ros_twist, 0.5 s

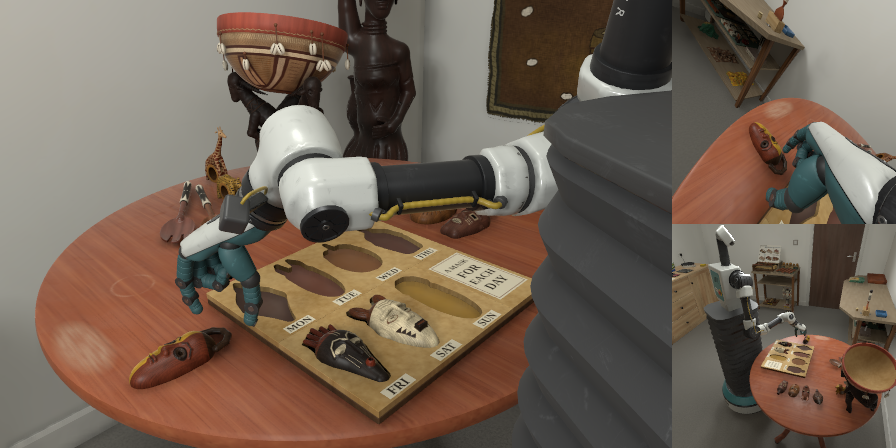R 373 -368 76, 2 0 -100, 85 -53 1, 37, tips 15 11 124, 15 82 125, 6 44 74, -10 40 66, -22 39 59. Base. Camera 337 195 436, -16 -89 -42, -98 20 -4

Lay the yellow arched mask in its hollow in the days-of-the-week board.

twist: {linear: {x: 0.096, y: -0.026, z: -0.016}, angular: {x: 0.00, y: 0.00, z: -0.82}}
gripper: {position: 0.037}
thumb: {thumb_x: 0.000, thumb_y: 0.000, thumb_z: 0.000}
index: {index_x: 0.000, index_y: 0.000, index_z: 0.000}
middle: {middle_x: 0.000, middle_y: 0.000, middle_z: 0.000}
ring: {ring_x: 0.000, ring_y: 0.000, ring_z: 0.000}
little: {little_x: 0.000, little_y: 0.000, little_z: 0.000}
cmd_vel: {linear: {x: 0.000, y: 0.000}, angular: {z: 0.000}}
